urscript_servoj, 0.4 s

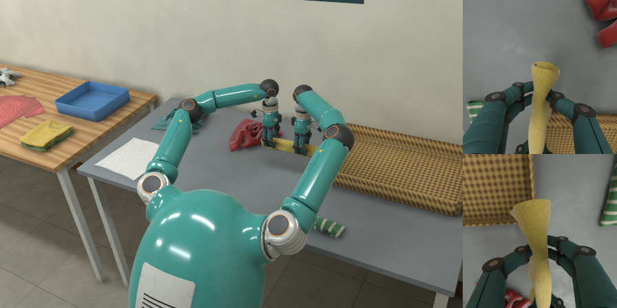R joints 148 46 -103 68 123 -88 -131, 597 -73 146, 1 1 -100, -100 1 -1, 10, tips 0 -13 144, 12 14 146, -12 14 146. L joints 144 44 -95 66 -63 92 51, 597 58 147, 1 -1 -100, 100 -1 1, 8, tips 0 13 145, 12 -13 146, -12 -13 147. Torso joints 331. Base. Camera -759 -661 1153, 68 46 -56, 50 -86 -10
servoj([2.5749, 0.7951, -1.7998, 1.1864, 2.1392, -1.5330, -2.2886]) # right
rq_move(235) # right
set_thumb([0.000, -0.013, 0.144]) # right
set_index([0.012, 0.014, 0.146]) # right
set_middle([-0.012, 0.014, 0.146]) # right
servoj([2.5046, 0.7615, -1.6538, 1.1519, -1.1053, 1.6049, 0.8828]) # left
rq_move(238) # left
set_thumb([0.000, 0.013, 0.145]) # left
set_index([0.012, -0.013, 0.146]) # left
set_middle([-0.012, -0.013, 0.147]) # left
set_torso([0.331])
set_base([0.000, 0.000, 0.0000])

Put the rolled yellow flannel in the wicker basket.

servoj([2.5736, 0.7938, -1.7999, 1.1831, 2.1393, -1.5338, -2.2904]) # right
rq_move(254) # right
set_thumb([0.000, -0.009, 0.143]) # right
set_index([0.012, 0.010, 0.145]) # right
set_middle([-0.012, 0.010, 0.144]) # right
servoj([2.5037, 0.7601, -1.6539, 1.1487, -1.1055, 1.6053, 0.8811]) # left
rq_move(255) # left
set_thumb([0.000, 0.006, 0.142]) # left
set_index([0.012, -0.008, 0.144]) # left
set_middle([-0.012, -0.006, 0.144]) # left
set_base([0.025, -0.068, -0.0032])
